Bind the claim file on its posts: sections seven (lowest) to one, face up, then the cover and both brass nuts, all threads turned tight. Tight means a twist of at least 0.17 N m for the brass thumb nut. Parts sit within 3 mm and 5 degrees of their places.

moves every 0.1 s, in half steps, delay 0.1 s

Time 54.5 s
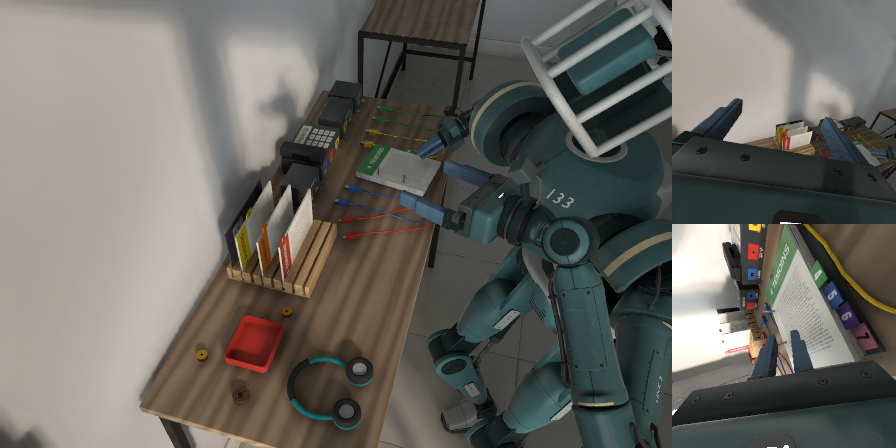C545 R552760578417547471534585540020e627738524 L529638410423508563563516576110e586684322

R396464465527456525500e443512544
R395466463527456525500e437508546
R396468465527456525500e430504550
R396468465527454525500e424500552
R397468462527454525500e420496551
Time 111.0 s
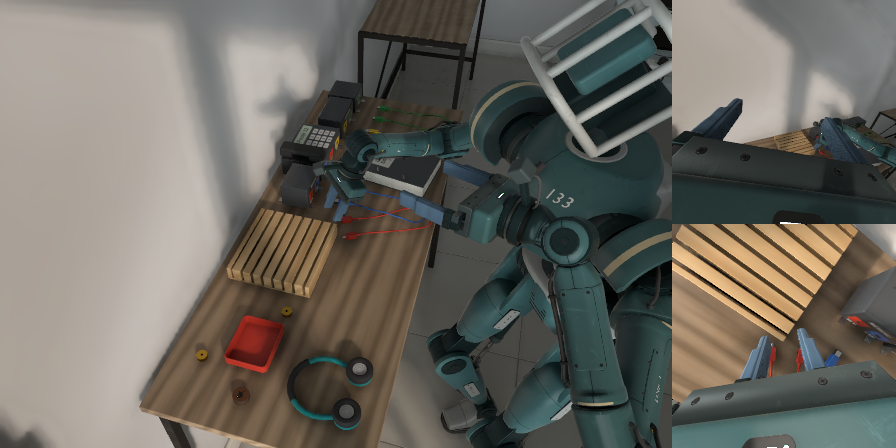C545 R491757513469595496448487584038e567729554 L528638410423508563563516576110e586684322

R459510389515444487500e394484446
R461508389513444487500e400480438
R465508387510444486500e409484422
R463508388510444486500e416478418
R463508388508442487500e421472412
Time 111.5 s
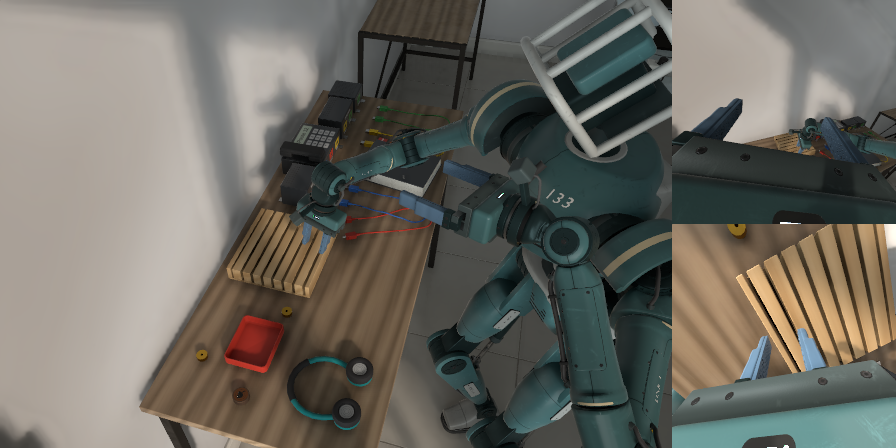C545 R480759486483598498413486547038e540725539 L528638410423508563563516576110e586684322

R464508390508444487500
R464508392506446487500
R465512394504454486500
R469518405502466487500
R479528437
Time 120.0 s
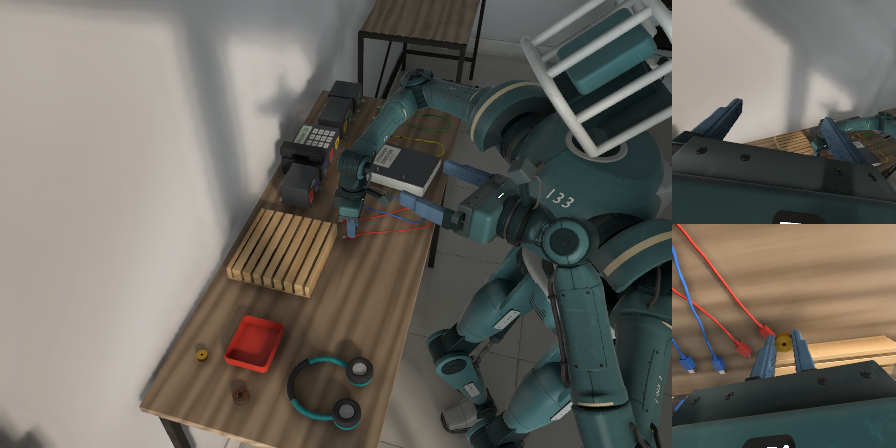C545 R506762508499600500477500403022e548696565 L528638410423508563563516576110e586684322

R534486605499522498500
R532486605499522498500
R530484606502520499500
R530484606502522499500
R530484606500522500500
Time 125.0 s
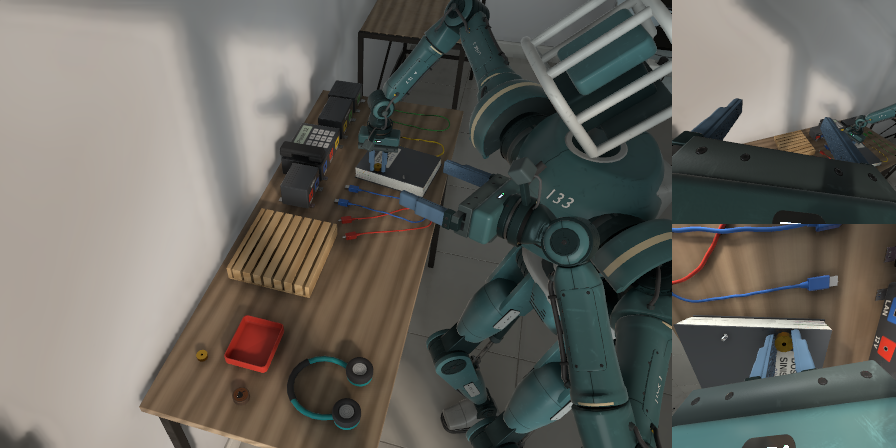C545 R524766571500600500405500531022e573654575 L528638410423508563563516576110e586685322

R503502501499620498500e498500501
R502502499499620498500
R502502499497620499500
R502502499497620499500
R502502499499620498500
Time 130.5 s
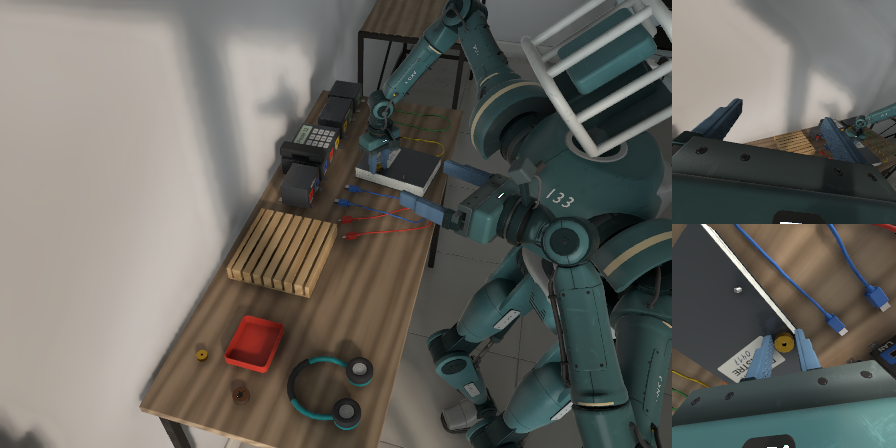C545 R525766571500600500427500431030e572653574 L528638410423508563563516576110e586684322

R500498500501386502500
R500500500500426500500
R500502500500470500500
hold
R500500500
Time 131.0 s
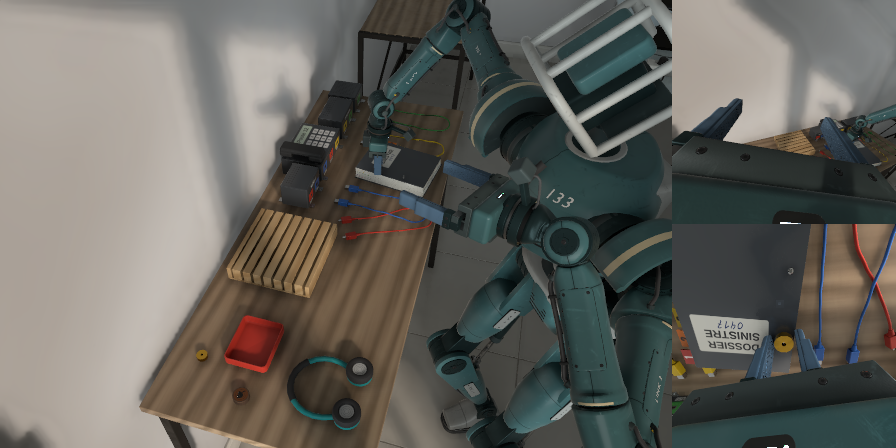C545 R525766571500600500485500401030e574655575 L528638410423508563563516576110e586684322

R500498500500502500487
R500500500500508500500
R500500500500522500500
R500500500499560498500
R500500500499598498500
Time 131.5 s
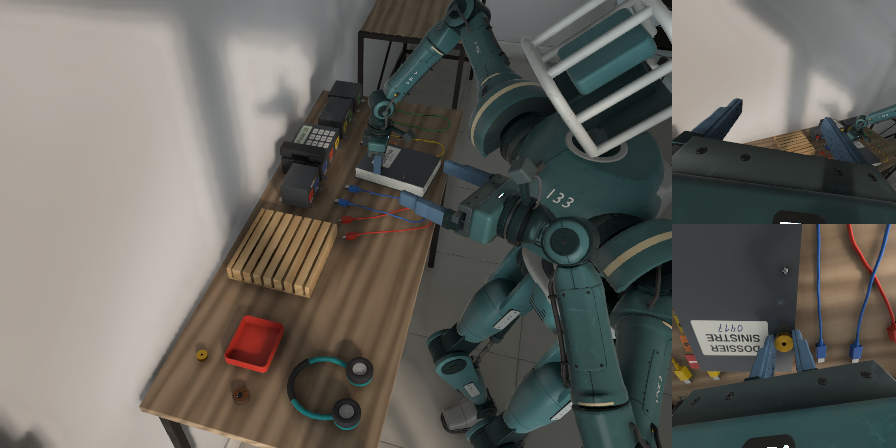C545 R525766571500600500473500404023e574654575 L528638410423508563563516576110e586684322

R500500500499616498500
R500500500500620500500
R500502500500622500500e500500500
R500502500499622498500
R500502500499622498500
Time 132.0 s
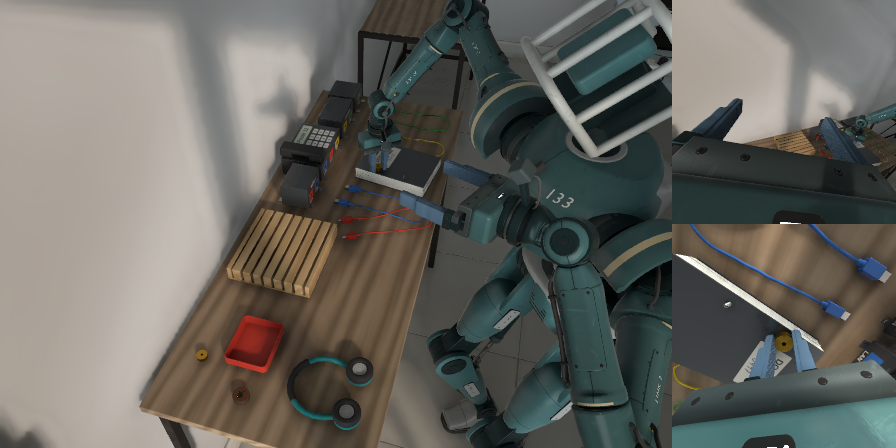C545 R525766571500600500404500474023e573653575 L528638410423508563563516576110e586684322

R502500499499622498500
R502500499500622500500
R502500499500622500500
R502502499499622498500
R500502500499622498500
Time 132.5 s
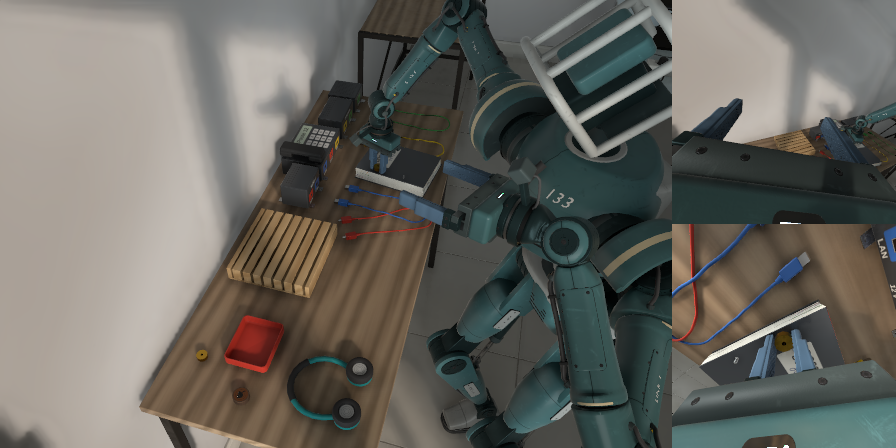C545 R525766571500600500432499573023e571652574 L528638410423508563563516576110e586684322

R500500500499622498500
R500500500499622498500
R502502499499622498500
R500502500500622500500e495496497
R500502500500622500500
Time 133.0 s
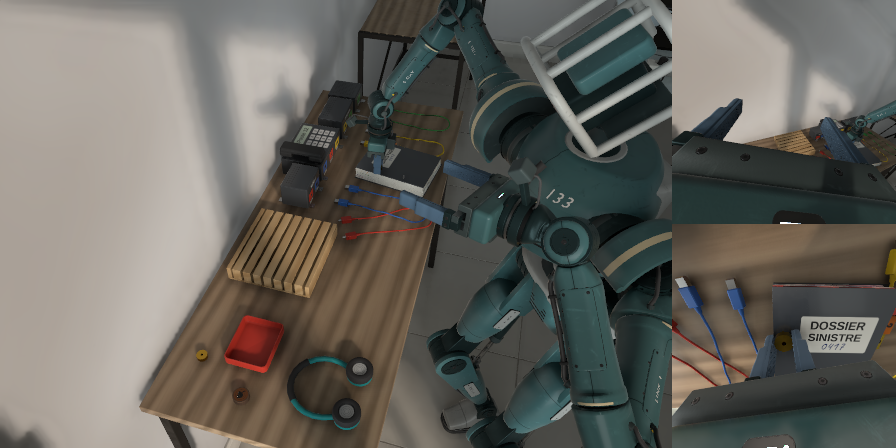C545 R525766571500600500533500595023e569650573 L528638410423508563563516576110e586684322

R500502500500622500500
R502502499499622498500
R502502499497622499500
R502502499499622498500
R502502499499622498500
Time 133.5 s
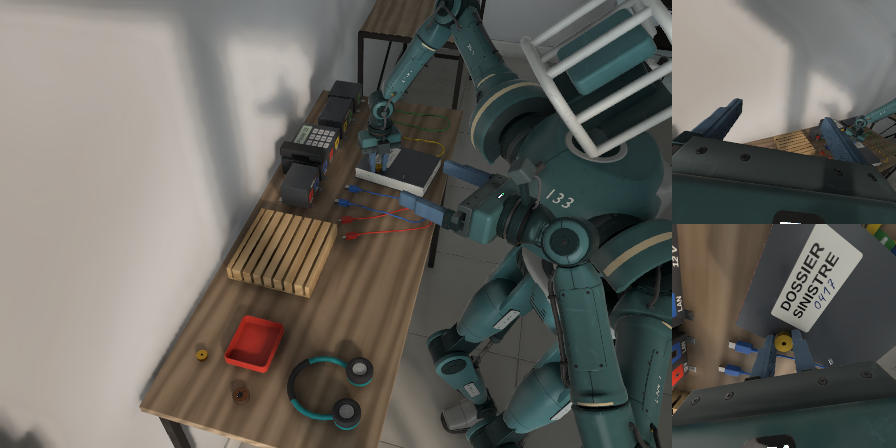C545 R525766571500600500599500515023e566649571 L528638410423508563563516576110e586685322

R502502499499622498500
R503502501499622498500
R503502501499622498500e482490489
R503502501499622498500
R504502501499622498500e458482474
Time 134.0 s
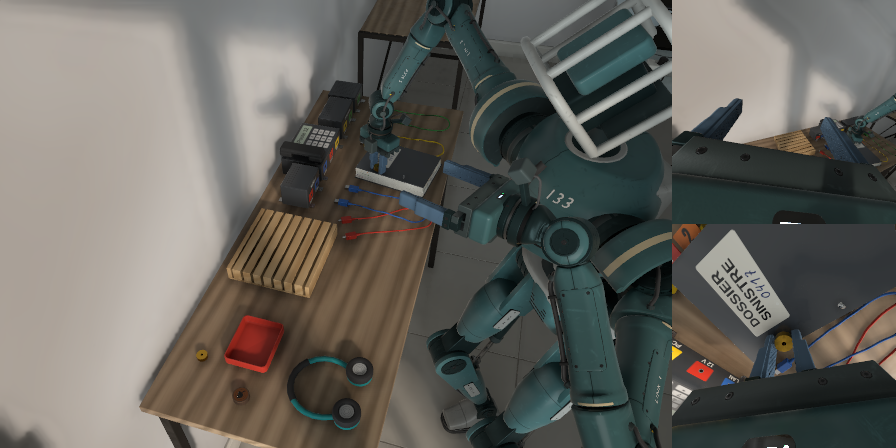C545 R524766571499600500560501420023e561645568 L528638410423508563563516576110e586684322

R504502501499614498500e438476459
R504502501499574498500
R503502501499530498500
hold
hold
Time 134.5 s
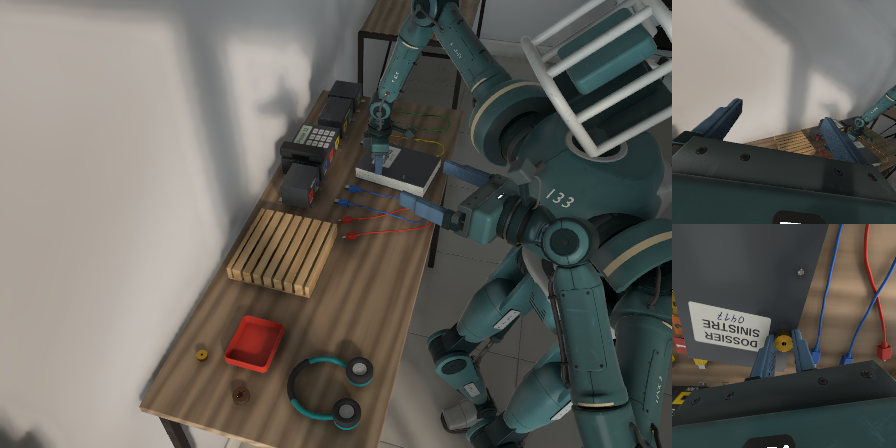C545 R524766571499600500498500400023e552642562 L528638410423508563563516576110e586684322

R504502501499490498510e494500496
R504502501499476498507
R500500500500438500500e497500497
R497500499501402502500
R497498499501382502500
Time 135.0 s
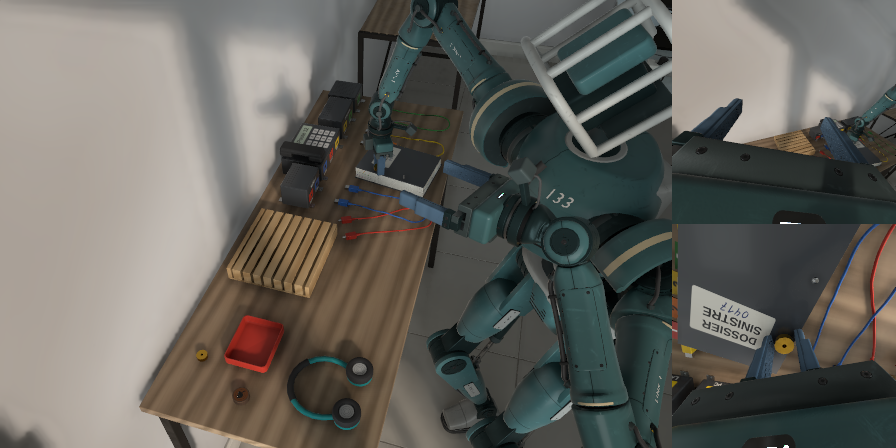C545 R525766571500600500527500404030e551642562 L528638410423508563563516576110e586685322

R500500500500380500500
R500500500500380500500
R500500500500378500500
R498500501501378502500
R498500501501378502500
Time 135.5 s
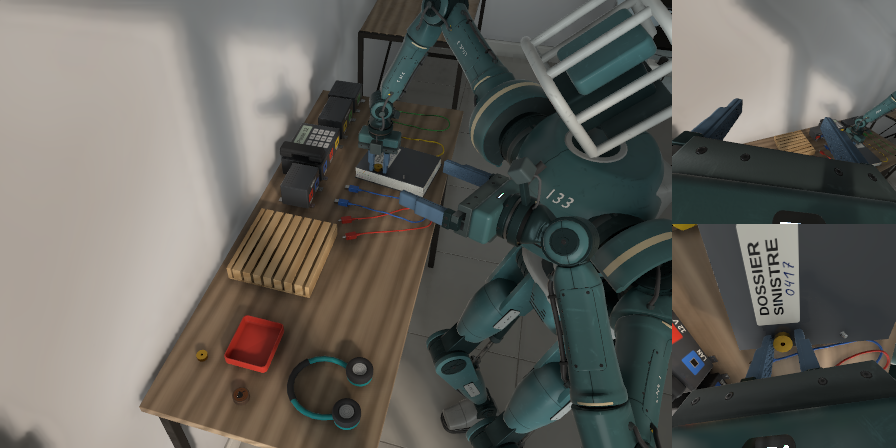C545 R525766571500600500598500479030e558644567 L528638410423508563563516576110e586685322

R500500500500380500500
R500498500500380500500
R500500500501378502500
R500500500501378502500
R500500500500378500500
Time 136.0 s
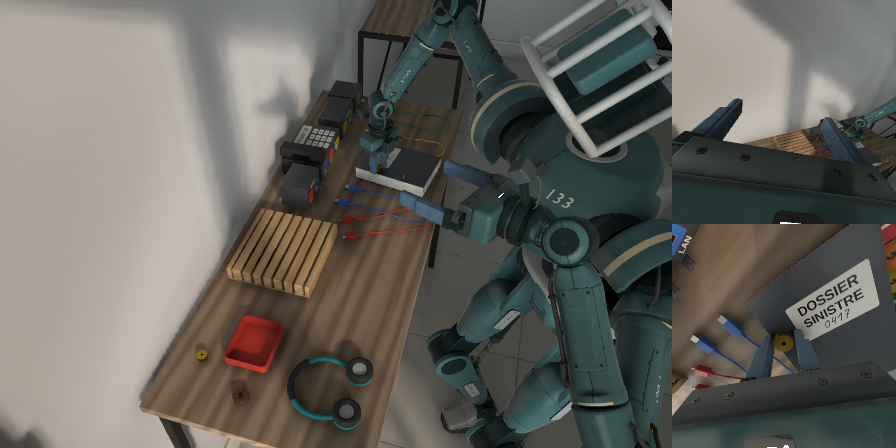C545 R525766571500600500565500576030e565647571 L528638410423508563563516576110e586685322

R500500500500378500500
R500500500501378502500
R500500500501380502500
R500500500501380502500
R500500500500378500500
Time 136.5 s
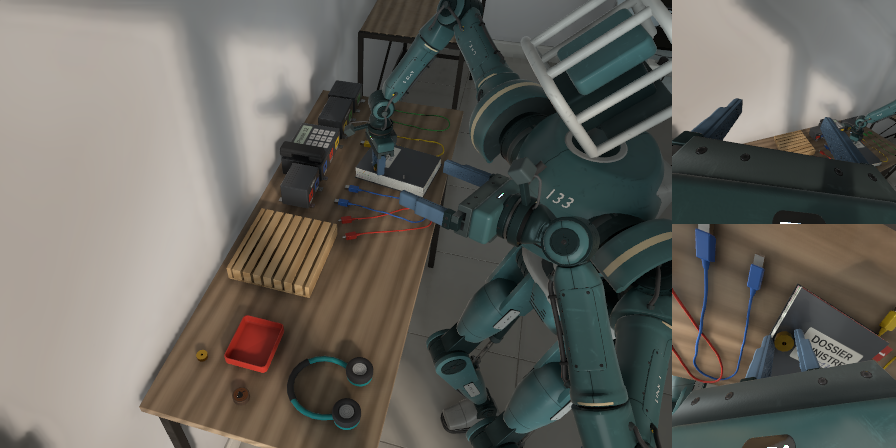C545 R525766571500600500463500593030e568650572 L528638410423508563563516576110e586685322

R500500500500378500500
R500500500500378500500
R500500500501378502500
R500500500501378502500
R500500500500378500500
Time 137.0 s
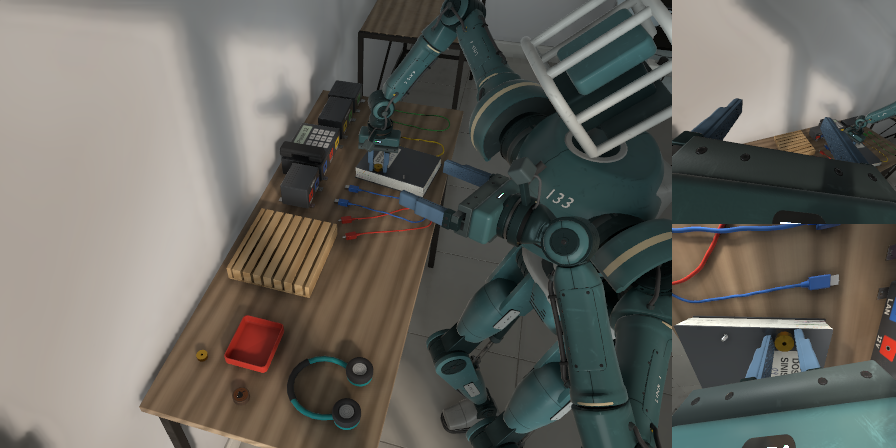C545 R525766571500600500401500510030e571652574 L528638410423508563563516576110e586685322

R500500500500380500500
R500500500500380500500
R500500500501378502500
R500500500501378502500e510510505
R500498500500386500500
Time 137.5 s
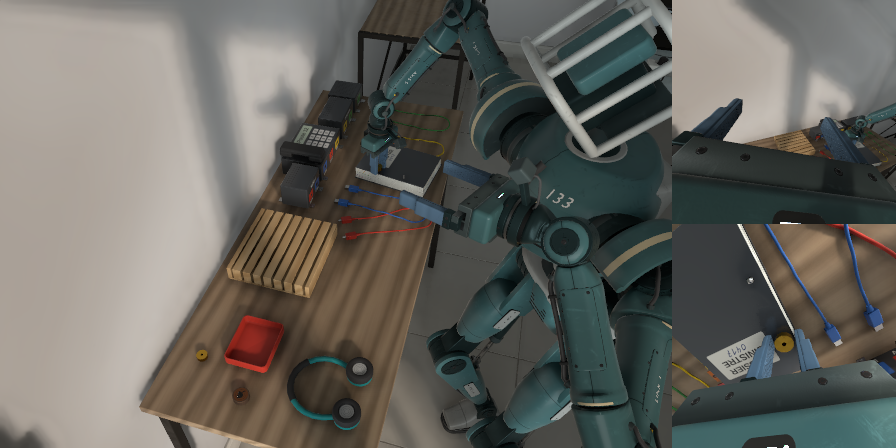C545 R525766571500600500444500417030e572653574 L528638410423508563563516576110e586685322

R498498501500426500500
R500500500500470500500
hold
hold
R500500500500508500488
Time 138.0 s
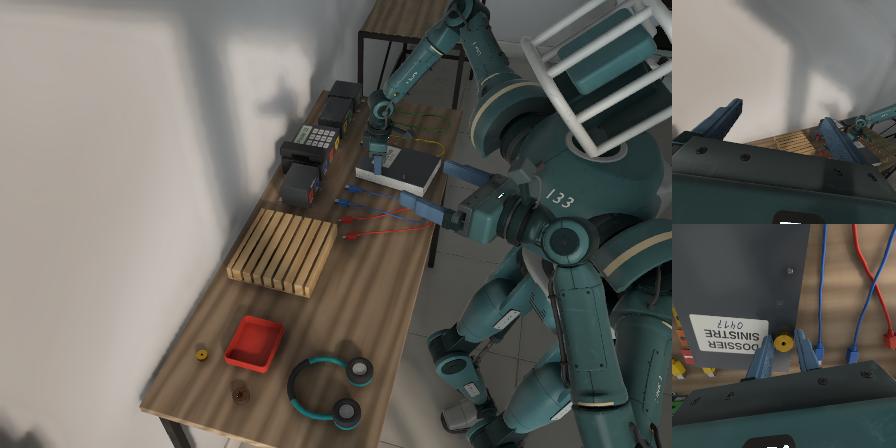C545 R525766571500600500485500401030e574654575 L528638410423508563563516576110e586684322

R500500500500522500500
R500500500500560500500
R500500500500598500500
R500500500499618498500e500500500
R500500500499622498500
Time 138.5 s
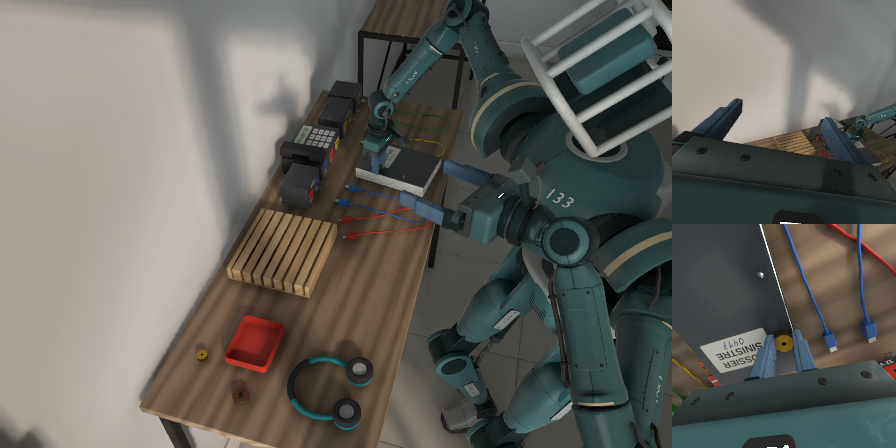C545 R525766571500600500439500421024e573653575 L528638410423508563563516576110e586684322

R500500500499622498500
R500500500500622500500
R500500500500622500500
R500500500499622498500
R500500500499622498500
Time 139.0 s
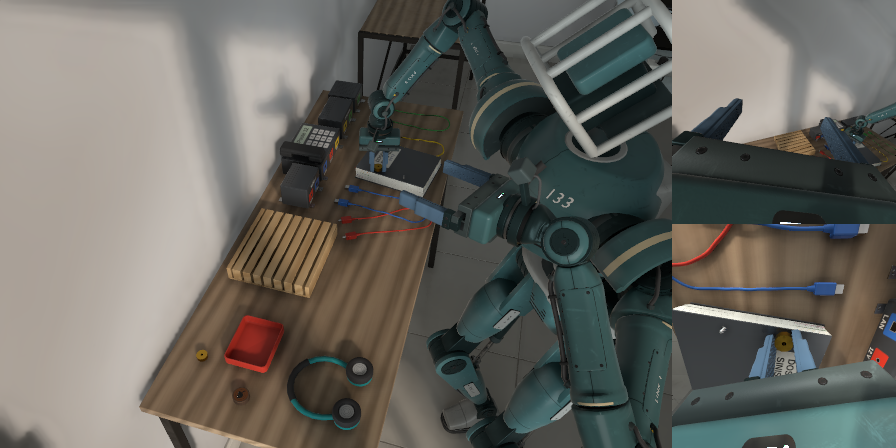C545 R525766571500600500401500517023e572653574 L528638410423508563563516576110e586684322

R500500500499622498500
R500500500500622500500
R500500500500622500500e497496499
R502500499499622498500
R502500499499622498500
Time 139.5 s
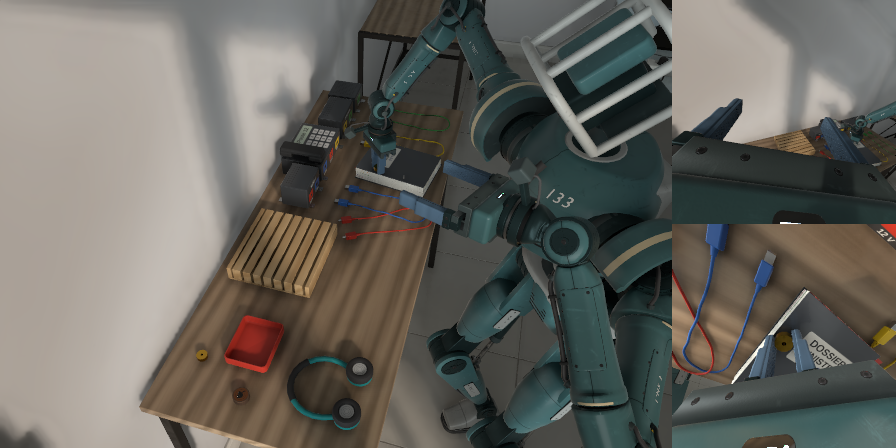C545 R525766571500600500469500595023e570651573 L528638410423508563563516576110e586684322

R502500499499622498500
R502500499499622498500
R502500499499622498500
R502500499499622498500
R502500499500622500500
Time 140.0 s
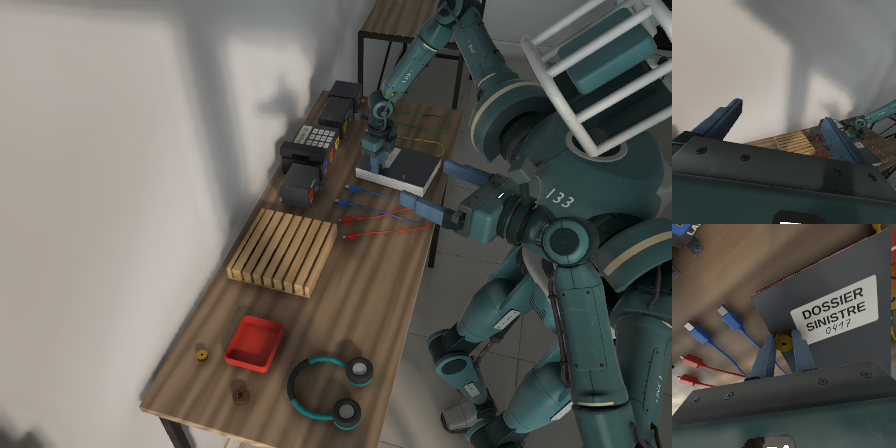C545 R525766571500600500570500572023e567649572 L528638410423508563563516576110e586684322

R502500499499622498500
R502502499499622498500
R502502499499622498500
R502502499499620498500e484492490
R502502499499622498500
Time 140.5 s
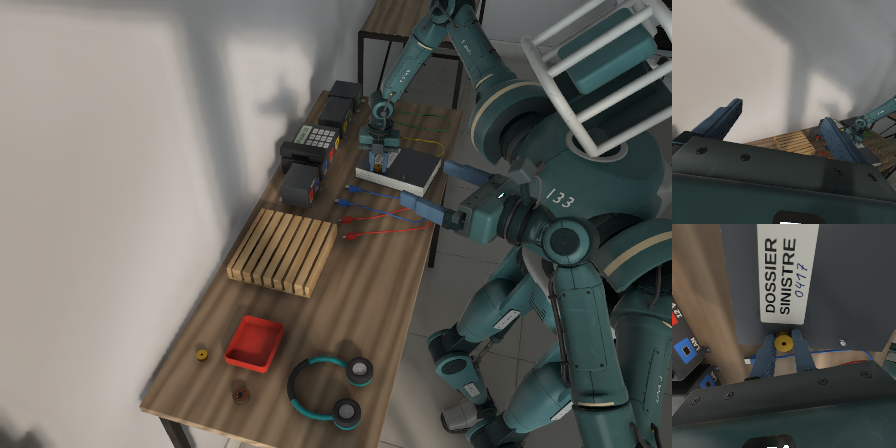C545 R525766571499600500596500472023e563646570 L528638410423508563563516576110e586684322

R502502499499622498500
R502502499499622498500
R502500499499622498500e455482471
R502502499499614498500e443480460
R500502500500572500500
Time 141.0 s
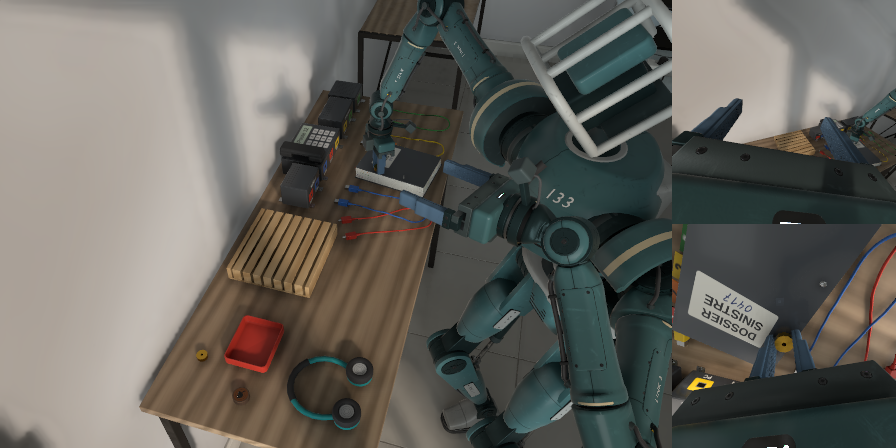C545 R525766571500600500520500402023e555643565 L529638410423508563563516576110e586684322

R500502500500528500500e480496485
hold
hold
hold
R500502500500492500510
R500502500500476500507e498504501
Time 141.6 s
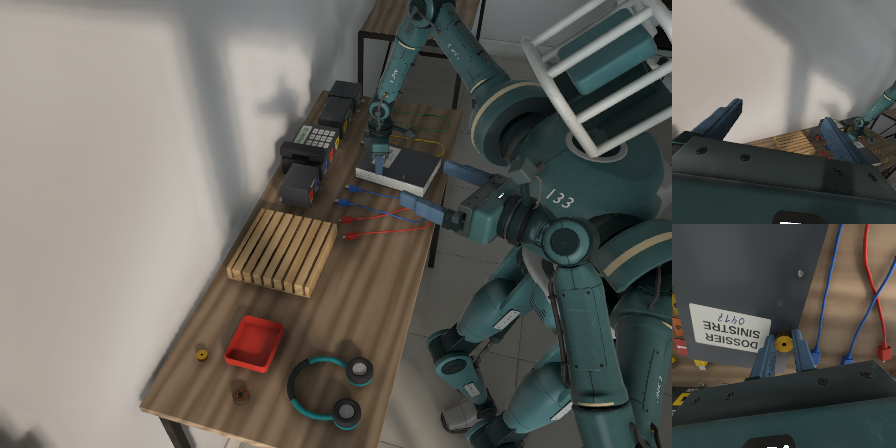C545 R525766571500600500498500400023e550641560 L529638410423508563563516576110e586684322

R500500500500438500500
R498498501500402500500
R498500501500382500500
R498500501499378503500
R500500500499378503500
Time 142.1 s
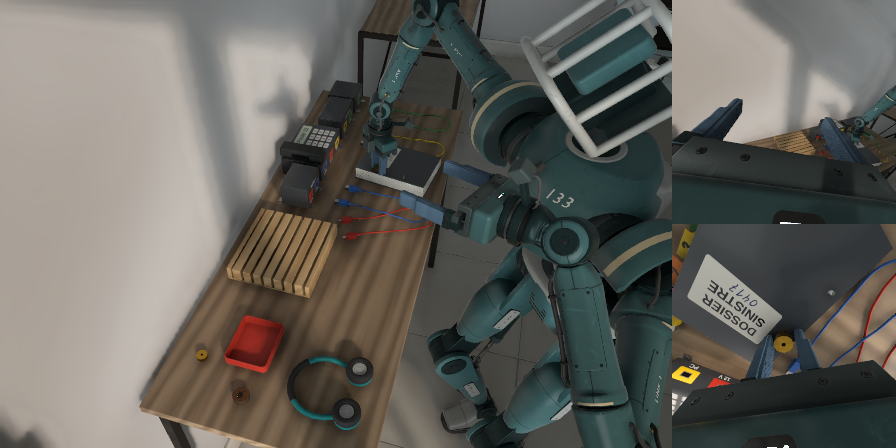C545 R525766571500600500556500417030e553642563 L528638410423508563563516576110e586684322

R500500500501378502500
R500500500502378499500
R498500501500378500500
R500500500501380502500
R500500500501380502500
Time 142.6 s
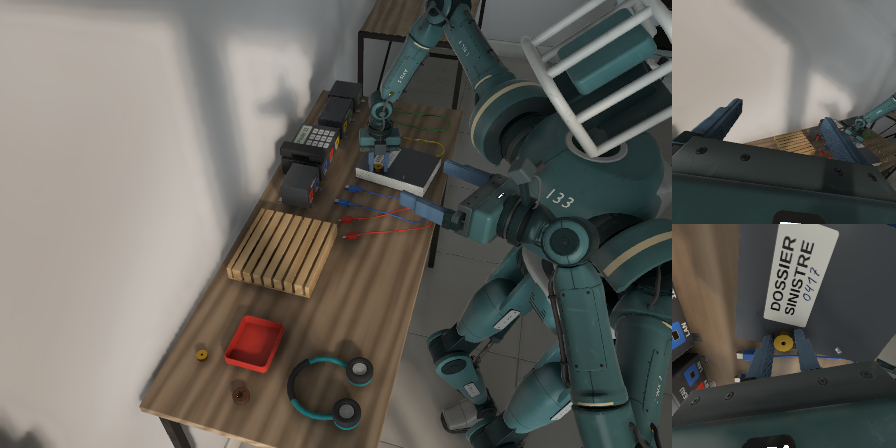C545 R525766571500600500599500511030e561646569 L528638410423508563563516576110e586684322

R500500500501378502500
R500500500500378500500
R500498500500380500500
R500500500501380502500
R500500500501378502500
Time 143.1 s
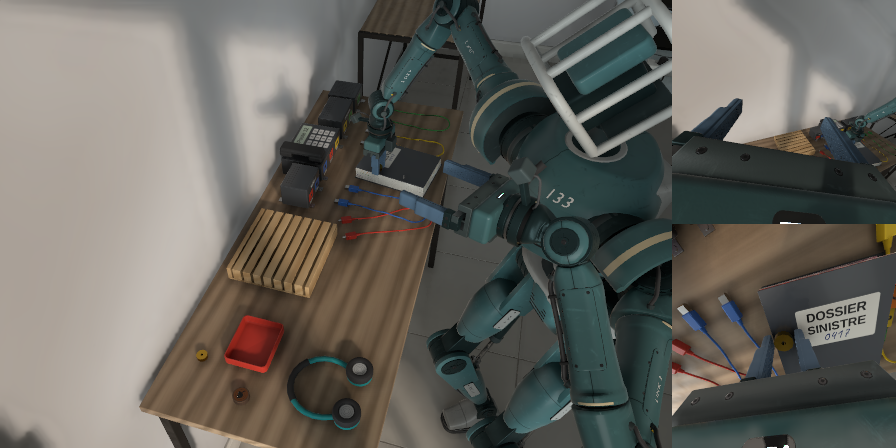C545 R525766571500600500537500593030e566649571 L528638410423508563563516576110e586684322

R500500500500378500500
R500498500500378500500
R500500500501378502500
R500500500501378502500
R500500500500378500500
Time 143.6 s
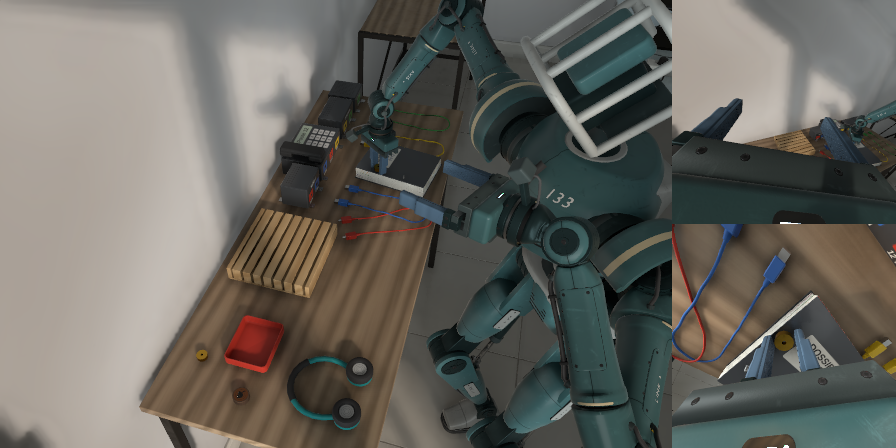C545 R525766571500600500435500576030e569650573 L528638410423508563563516576110e586684322

R500500500500378500500
R500500500500378500500
R500500500501378502500
R498500501501380502500
R500500500500380500500
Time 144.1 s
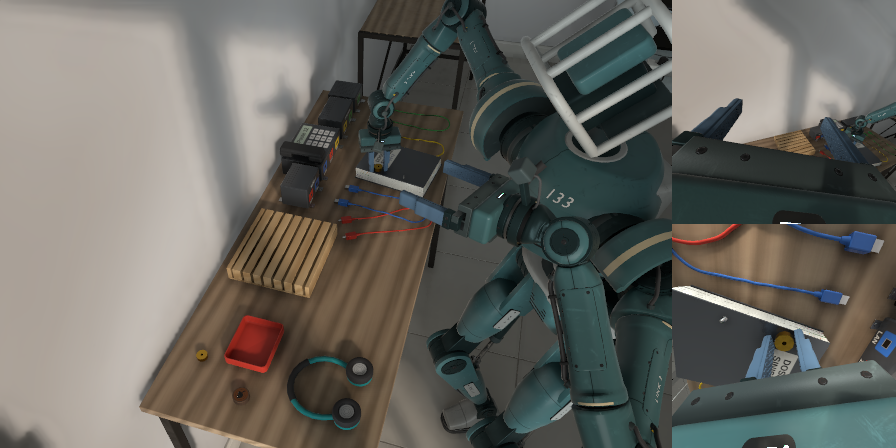C545 R525766571500600500402500478030e571652574 L528638410423508563563516576110e586684322

R500500500500378500500
R500500500500378500500e513512506
R500500500501386502500
R500500500501426502500
R500500500500470500500
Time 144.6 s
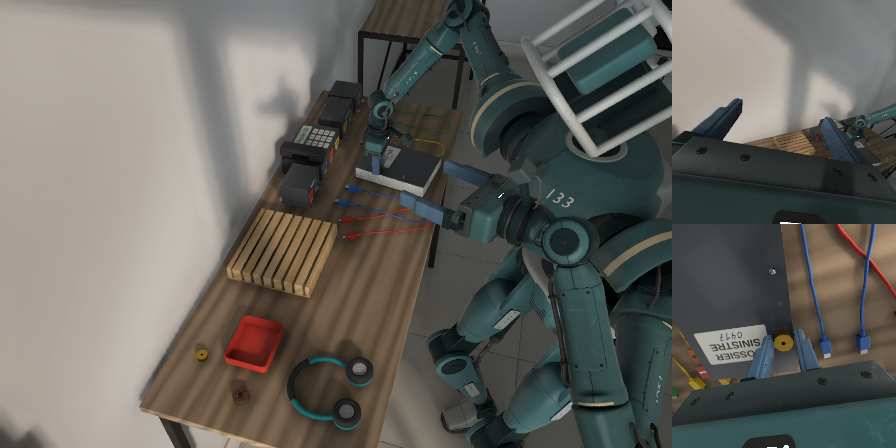C545 R525766571500600500472500404030e574654575 L528638410423508563563516576110e586684322

hold
hold
R500500500500508500488
R500500500500522500500
R500500500500560500500
